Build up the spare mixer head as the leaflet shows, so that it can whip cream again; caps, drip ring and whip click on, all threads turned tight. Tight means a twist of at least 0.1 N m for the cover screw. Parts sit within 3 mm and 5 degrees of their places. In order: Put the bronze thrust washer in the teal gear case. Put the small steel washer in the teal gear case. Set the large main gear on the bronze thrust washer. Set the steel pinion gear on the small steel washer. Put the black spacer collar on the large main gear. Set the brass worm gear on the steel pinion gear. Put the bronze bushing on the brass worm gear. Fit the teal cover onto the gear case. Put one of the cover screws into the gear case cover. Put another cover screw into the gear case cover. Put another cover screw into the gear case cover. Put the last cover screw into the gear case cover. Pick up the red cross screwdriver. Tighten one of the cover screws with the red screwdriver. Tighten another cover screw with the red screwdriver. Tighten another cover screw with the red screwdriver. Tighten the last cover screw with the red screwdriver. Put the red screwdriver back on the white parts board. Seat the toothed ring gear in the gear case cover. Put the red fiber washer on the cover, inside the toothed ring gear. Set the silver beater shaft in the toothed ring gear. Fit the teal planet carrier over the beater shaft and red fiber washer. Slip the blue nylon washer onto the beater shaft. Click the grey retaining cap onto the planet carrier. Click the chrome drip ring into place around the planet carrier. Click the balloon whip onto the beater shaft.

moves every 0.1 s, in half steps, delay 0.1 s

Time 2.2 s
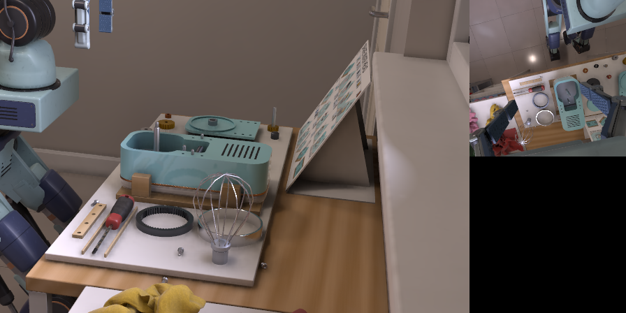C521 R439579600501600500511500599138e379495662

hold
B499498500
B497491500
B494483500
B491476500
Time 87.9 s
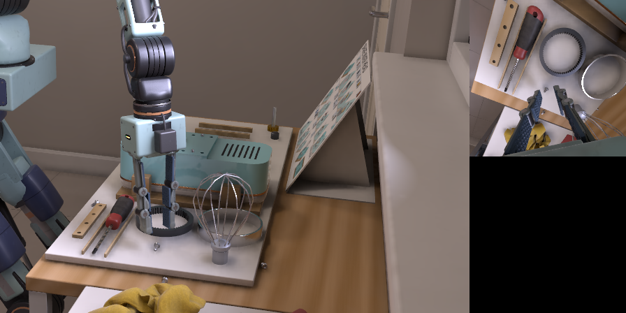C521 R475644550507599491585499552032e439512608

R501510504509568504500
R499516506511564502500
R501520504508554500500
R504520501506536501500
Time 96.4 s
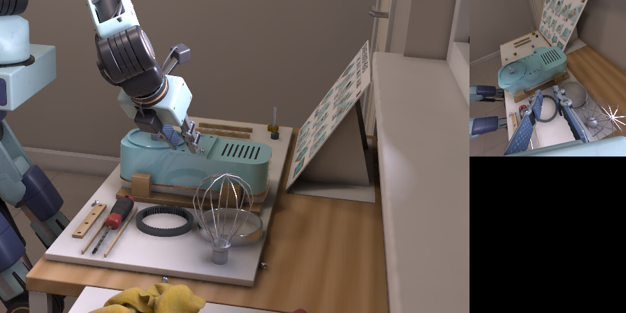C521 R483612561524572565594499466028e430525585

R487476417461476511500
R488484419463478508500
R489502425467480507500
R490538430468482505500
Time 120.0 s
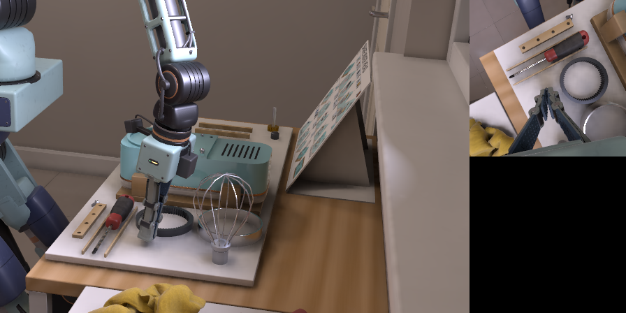C521 R471651551482598507535500594003e450510580

hold
R500500500
hold
R500500500500500500520
hold
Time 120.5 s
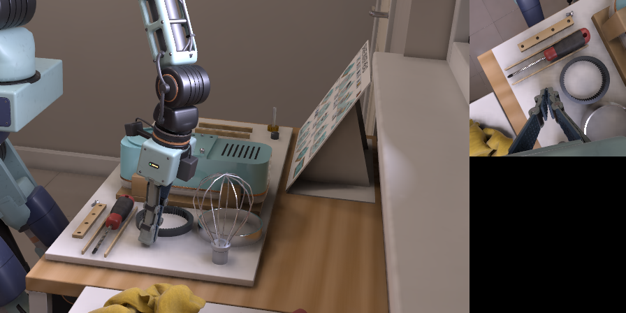C521 R472652551482598507535500594003e451511580

hold
hold
R500498500
R497482503
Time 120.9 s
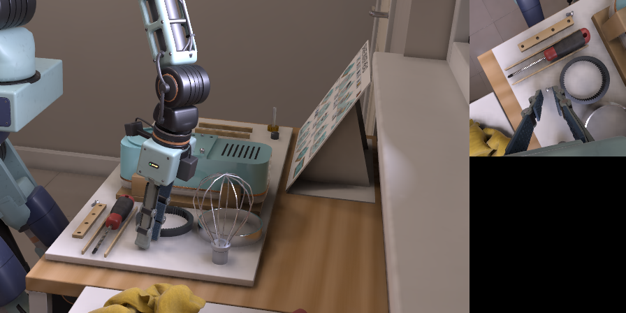C521 R472652551482598507535500594026e451511580

R495466503500498500506
R492470502500480498500
R490484500499458496500
R492492500499444494500
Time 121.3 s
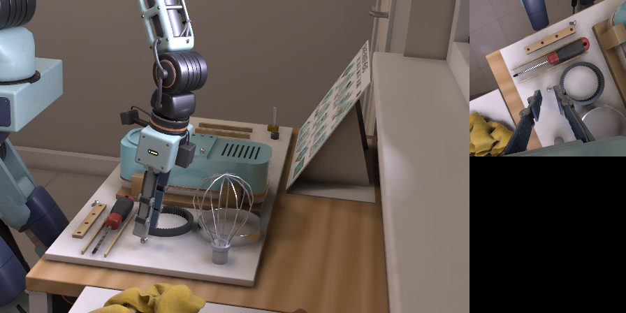C521 R470646551483598505525500597032e448506582

R495494497500436492500
R498498498502432491500
R498498498502432491500
R498502498502432491500
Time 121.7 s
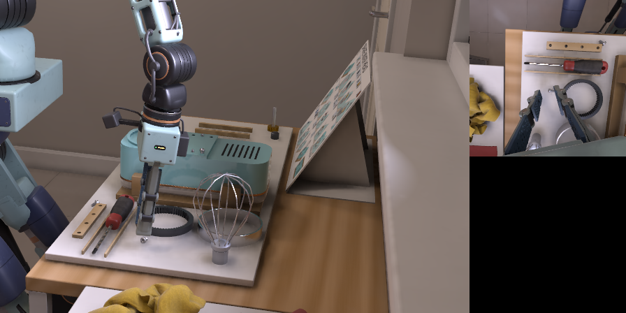C521 R469645551488599498476499597032e443502581

R497504497504432491500
R497508497506432492500
R496512499507434494500
R498512500507436494500
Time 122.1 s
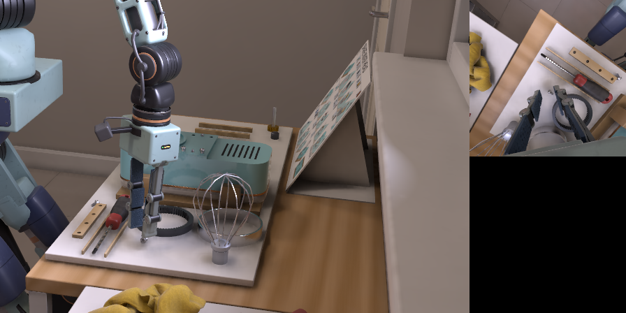C521 R468646550496600497430500572032e436501576

R498508500507440494500
R498506498505454495500
R500504498503470497500
R500502500502484498500
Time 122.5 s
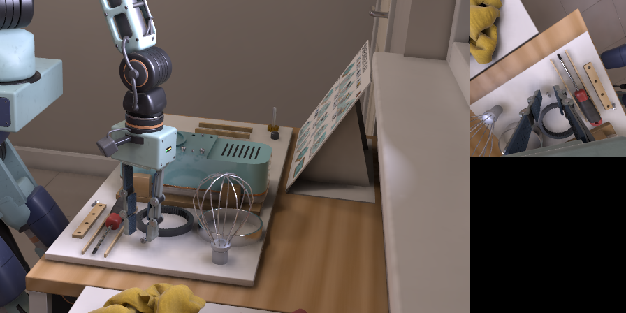C521 R468648550500600500408500539032e431502568

hold
hold
hold
R500500502500512502500
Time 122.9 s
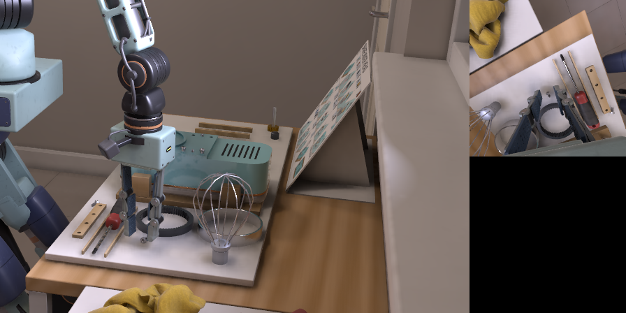C521 R468648550500600500406500535032e430502567

R498502502500526502500
R499502504500540500500
R497500505500548500500
R497500507498548500500
